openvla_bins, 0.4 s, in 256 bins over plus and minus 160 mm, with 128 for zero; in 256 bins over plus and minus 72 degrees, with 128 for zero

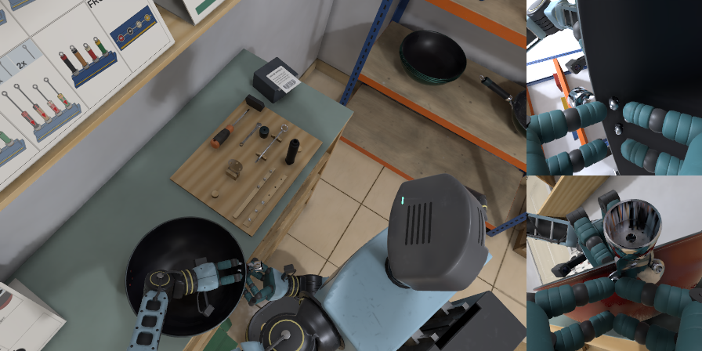R -63 280 1010, -92 -19 -34, -12 -70 71, 0, tips 19 -7 109, 19 8 109, -19 6 110, -19 -7 114. L -60 247 1004, 84 -8 54, -50 30 82, 12, tips 19 14 109, 19 -13 109, -19 -13 109, -19 14 109. Base. Camera 1090, 9 -46 -88

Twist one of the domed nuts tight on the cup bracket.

128 128 128 128 128 128 0 128 128 128 128 128 128 128 128 128 128 128 128 124 138 135 58 122 95 27 128 128 128 128 128 128 128 128 128 128 128 128 128 128 128
